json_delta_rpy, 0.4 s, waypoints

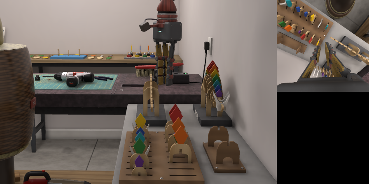R 635 -35 176, 0 1 -100, -51 86 0, 18. Camera 527 -1311 382, 2 98 -19, 100 -2 0

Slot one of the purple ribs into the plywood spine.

{"arm": {"position": {"x": 15.4, "y": -118.1, "z": -22.7}, "rotation": {"roll": -0.4, "pitch": 0.0, "yaw": -26.1}}}
